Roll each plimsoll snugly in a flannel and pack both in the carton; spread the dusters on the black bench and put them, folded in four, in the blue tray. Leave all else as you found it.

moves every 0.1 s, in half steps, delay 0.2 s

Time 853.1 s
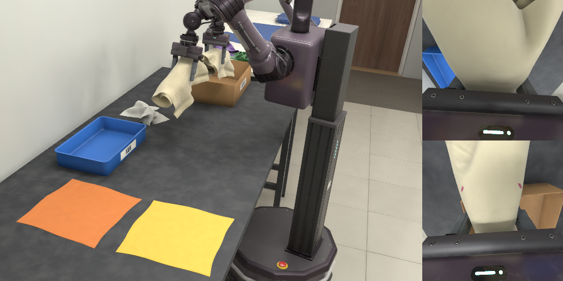C527 R518659755500600501404500529065e585575790 L486653680488597477593504464067e522571629

B503495498
B503494498
B504493498
B504493498
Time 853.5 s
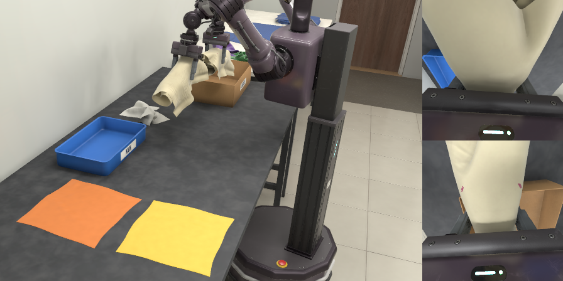C527 R518659758500600500404500530065e585575792 L486653683487597477593503463067e522571631

B505492498
B505491498
B505491498
B505491497
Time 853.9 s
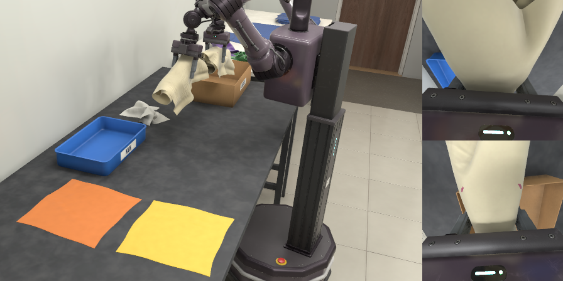C527 R519659763500600501405500530065e586575796 L486653688487597477593503463067e522571635

B505491497
B505491498
B505492498
B505492498
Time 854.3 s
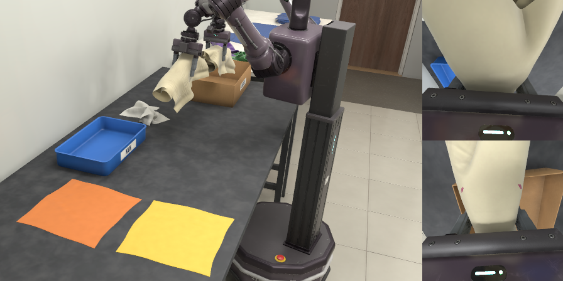C527 R519659768500600500405500531065e587575801 L486653694487597477592503462067e521571641

B504492498
B504492498
B504493498
B503494498
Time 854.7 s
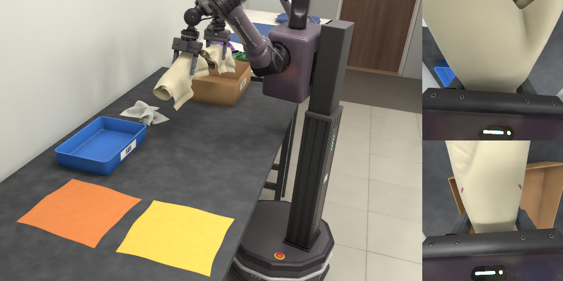C527 R520659773500600500405500531065e587575805 L486654699487597478592503461067e521571645

B502495498
B502496499
B502497499
hold
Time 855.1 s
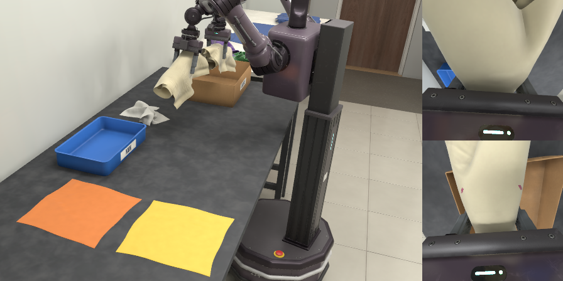C527 R520659776500600500405500532065e588575808 L486653702487597478592503461067e521571649

B501499500
hold
B501499500
B501497499
